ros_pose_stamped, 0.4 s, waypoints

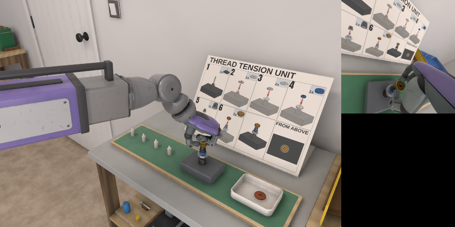R 692 -138 99, 0 2 -100, 86 -52 -1, 3, tips 18 30 104, 18 65 105, 7 32 71, -8 29 66, -17 31 57. Base. Camera 239 -523 531, 58 66 -48, 74 -67 -3
pose: {position: {x: 0.6917, y: -0.1377, z: 0.0991}, orientation: {x: -0.871, y: -0.491, z: -0.003, w: 0.008}}
gripper: {position: 0.0034}
thumb: {thumb_x: 0.0183, thumb_y: 0.0300, thumb_z: 0.1037}
index: {index_x: 0.0179, index_y: 0.0651, index_z: 0.1049}
middle: {middle_x: 0.0067, middle_y: 0.0318, middle_z: 0.0713}
ring: {ring_x: -0.0084, ring_y: 0.0287, ring_z: 0.0659}
little: {little_x: -0.0169, little_y: 0.0307, little_z: 0.0570}
base: {forward: 0.0000, left: 0.0000, turn_left: 0.000}

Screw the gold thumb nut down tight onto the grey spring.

pose: {position: {x: 0.6901, y: -0.1361, z: 0.0991}, orientation: {x: -1.000, y: -0.006, z: 0.002, w: 0.001}}
gripper: {position: 0.0000}
thumb: {thumb_x: 0.0173, thumb_y: 0.0340, thumb_z: 0.1017}
index: {index_x: 0.0189, index_y: 0.0578, index_z: 0.1017}
middle: {middle_x: 0.0067, middle_y: 0.0325, middle_z: 0.0700}
ring: {ring_x: -0.0084, ring_y: 0.0286, ring_z: 0.0635}
little: {little_x: -0.0166, little_y: 0.0308, little_z: 0.0579}
base: {forward: -0.0002, left: 0.0000, turn_left: 0.000}
